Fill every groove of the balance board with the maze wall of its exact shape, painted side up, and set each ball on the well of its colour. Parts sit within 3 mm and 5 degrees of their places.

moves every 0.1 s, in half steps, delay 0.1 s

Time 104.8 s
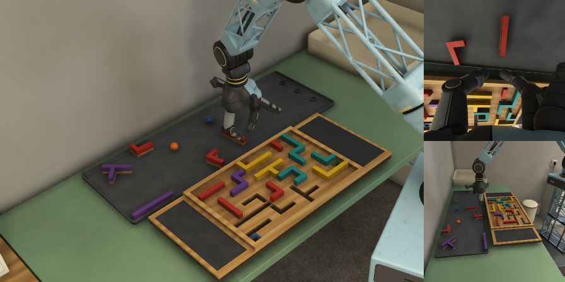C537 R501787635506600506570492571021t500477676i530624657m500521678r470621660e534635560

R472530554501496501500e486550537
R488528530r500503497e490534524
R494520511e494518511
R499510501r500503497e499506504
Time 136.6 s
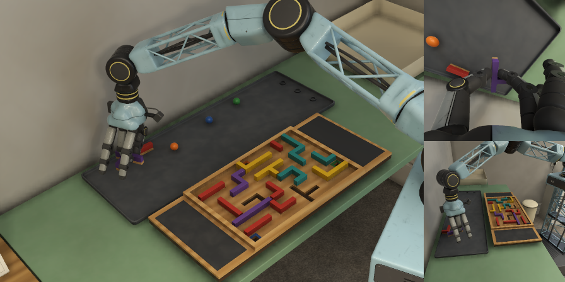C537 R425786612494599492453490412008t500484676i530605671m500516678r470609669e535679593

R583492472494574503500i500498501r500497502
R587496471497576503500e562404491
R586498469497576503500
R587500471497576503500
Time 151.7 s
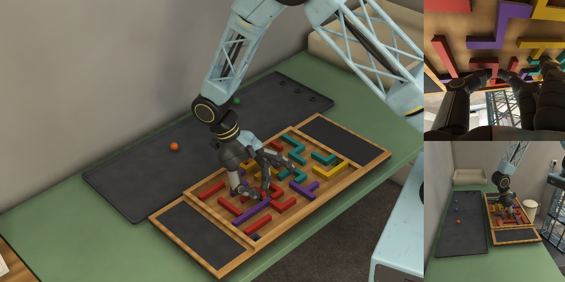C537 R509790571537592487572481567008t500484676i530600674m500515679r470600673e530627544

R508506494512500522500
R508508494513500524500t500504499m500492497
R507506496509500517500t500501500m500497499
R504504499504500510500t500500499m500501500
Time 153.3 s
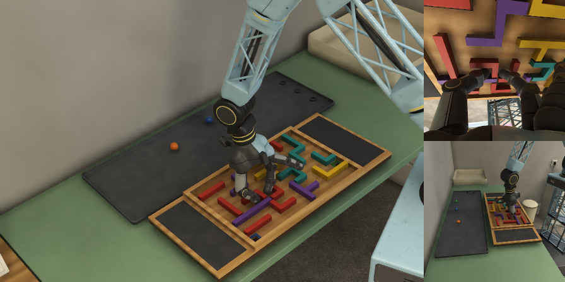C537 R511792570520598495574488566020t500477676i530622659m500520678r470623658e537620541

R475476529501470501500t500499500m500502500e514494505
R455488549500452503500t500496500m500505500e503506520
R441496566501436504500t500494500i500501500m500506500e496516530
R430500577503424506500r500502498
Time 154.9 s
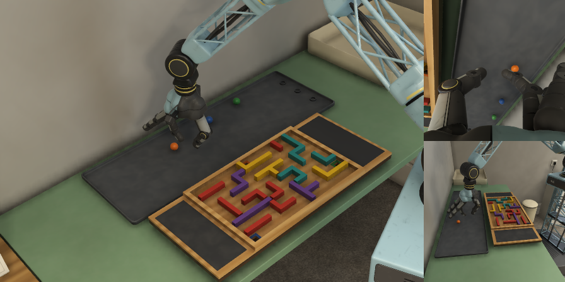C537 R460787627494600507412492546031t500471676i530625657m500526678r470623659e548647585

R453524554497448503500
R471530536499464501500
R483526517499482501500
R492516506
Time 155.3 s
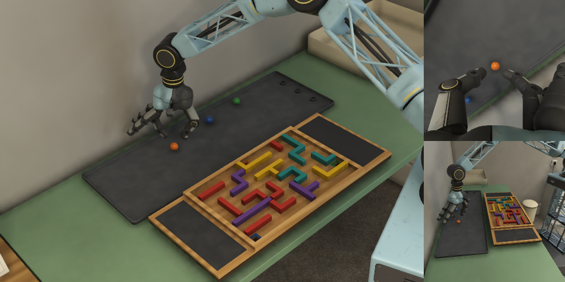C537 R451791639492600501401492510031t500471676i530625657m500526678r470623659e547665595

hold
hold
hold
hold
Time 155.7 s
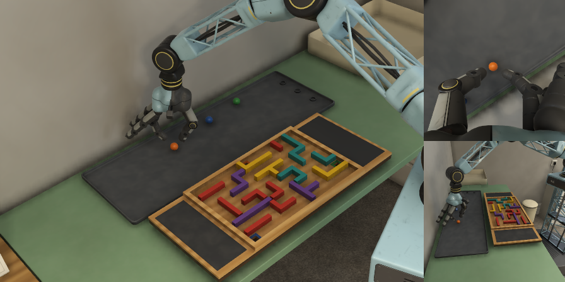C537 R450793639491600500401491508031t500471676i530625657m500526678r470623659e546667596

hold
R501510501
R501524501e502516507
R501532501e499524510
R500532500t500502500m500497500r500502498
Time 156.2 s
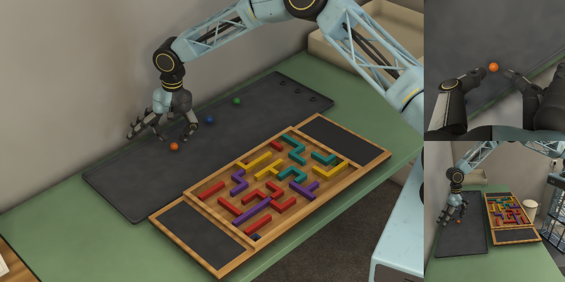C537 R450795640491600501401491508031t500471676i530625657m500526678r470623659e546669596

R500524500t500505500m500494500
R500514500
R500506500t500505500m500494500
R501502499t500505500m500494500
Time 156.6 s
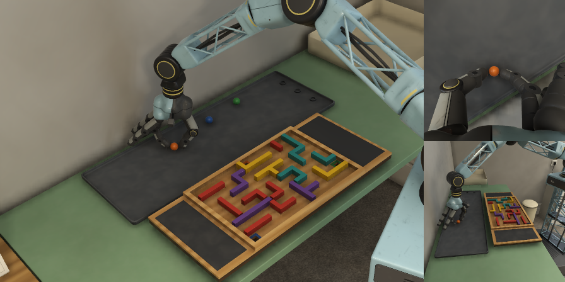C537 R450801640491600501401491508023t500475676i530625657m500521679r470622659e546672597

Rt500505500m500494500
Rt500502499i500499501m500495498r500502498
Rt500502499i500496504m500494497r500499501
Ri500494505r500497502
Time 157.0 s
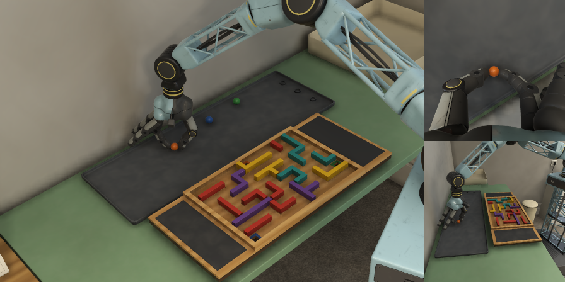C537 R450801640491600501401491508018t500477676i530625657m500519679r470622659e546672597

R501498499500498500500i500494505m500495498r500497502
R513484493501494501500r500497502
R528468483504488504500m500496499r500494504
R552444470506480508500i500502499r500493505
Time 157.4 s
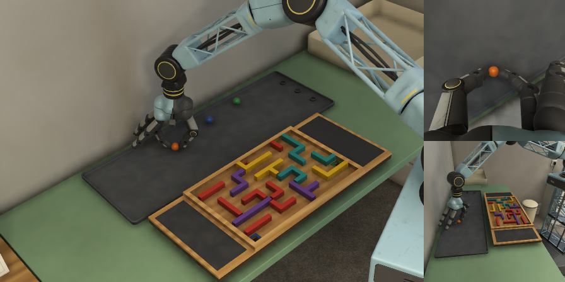C537 R451800639491600501401491506018t500476676i530615665m500518678r470618662e547671597

R573432457507472513500
R590442448507464515500
R601464439506458517500i500500499m500496498r500498501
R608486435505454518500i500498501e612428497
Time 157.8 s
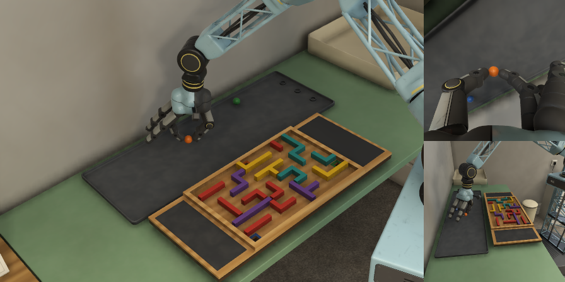C537 R464788631482598504402483486019t500476676i530617664m500519678r470612667e563651596

R614494435503452520500i500496503e603434492
R612498433502454521500i500495503e600448492
R605500441500456520500e603470503
R595502448499460516500e609492514
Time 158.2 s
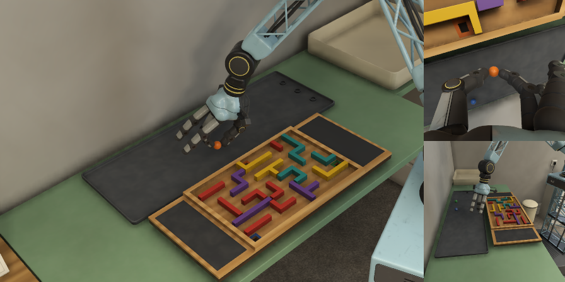C537 R486786617468595500415471455019t500476676i530613666m500519678r470610668e584636594

R579502457497466514500e608510524
R559502465497472511500e598522528
R535506478496482507500e564524523
R515510493497492503500e529520517
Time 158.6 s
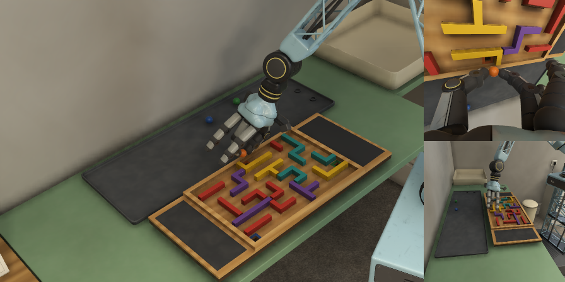C537 R503786608459591491432464436019t500476676i530610667m500518678r470610668e604635596

R503508497e509512508
Re503506506
R500500500
hold
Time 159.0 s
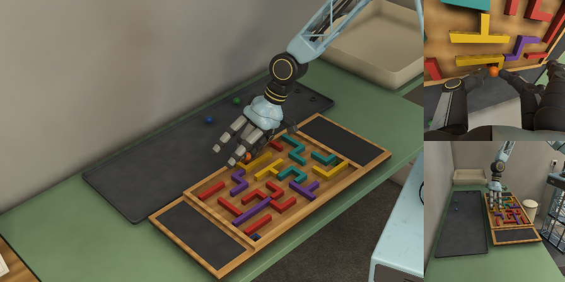C537 R505788607459590489435462434019t500476676i530610667m500518678r470610668e608638598

hold
hold
R499504501
R496512501
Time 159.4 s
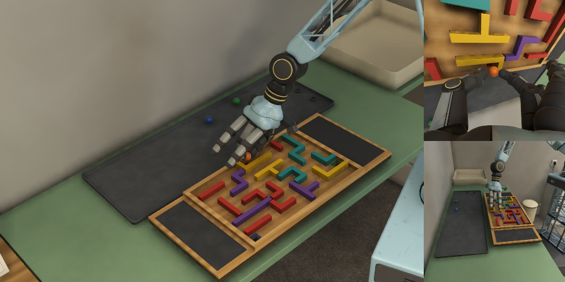C537 R505788607459590489435462434019t500476676i530610667m500518678r470610668e608638599

R496516501
R497514500
R500510500
R501508499m500497500
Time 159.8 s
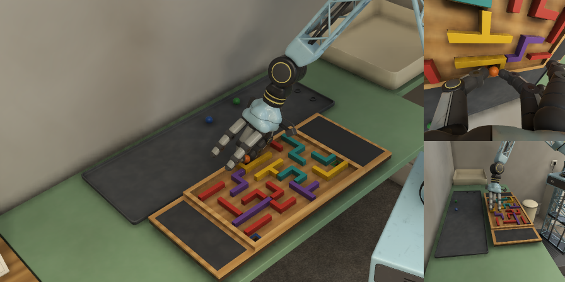C537 R504791607458590489435462434019t500476676i530610667m500518678r470610668e606640600

Rt500501500m500499500
Rt500499500m500500499
Rm500501500
Rt500499500
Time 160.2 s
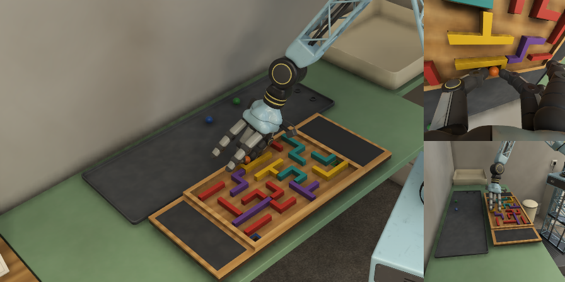C537 R504791607458590489435462434020t500476676i530610667m500519678r470610668e606640600

Rt500498500m500501500
Rt500496500m500502500
hold
Rt500496500
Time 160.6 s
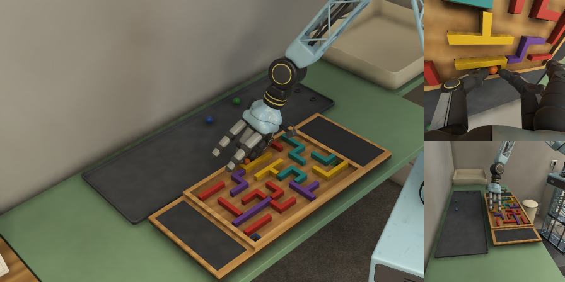C537 R504791607459590489435462434023t500475676i530610667m500521678r470610668e606640600

hold
Rt500496501
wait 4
Rt500496501
hold
hold
R500490508499508499500
R499478518499520496500
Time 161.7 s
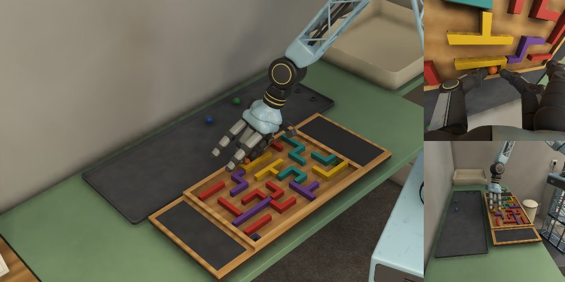C537 R504791607459590489435462434026t500473676i530610667m500522678r470610668e606640600

R496476533497538494500t500499501i500503498m500501500r500503498
R494484547497552492500t500501500i500507495m500503500r500507495
R491492564496564490500t500500499i500509493m500504500r500510493
R492498565496568490500t500501499i500509494r500509493
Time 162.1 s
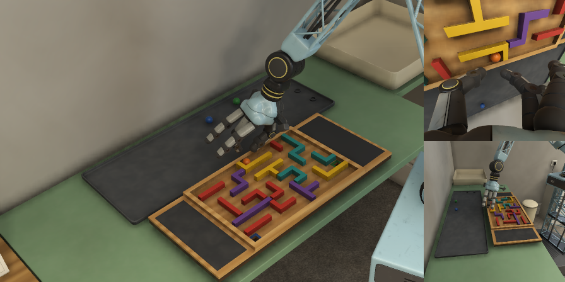C537 R504787615461592498417464458030t500471677i530615665m500524678r470615665e599633594

R495498568493572490500i500506496r500507494
R494498572491576492500i500505496r500505496
R493500576489580492500
R491500578489582492500i500504496
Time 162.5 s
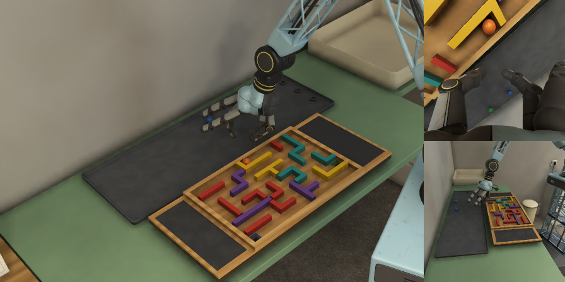C537 R503787630469594510406468508031t500471676i530621660m500526678r470624657e581627585

R493500579489584495500
R493500582487586496500
R494498584487586499500
R493500582487584502500
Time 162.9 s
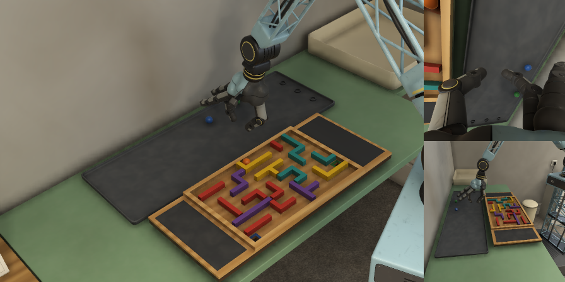C537 R501787649481597516432475569031t500471676i530621660m500526678r470624657e560631579

R493500582487584504500
R494502584489584506500
R494502584490584507500
R494502581492584509500i500505496
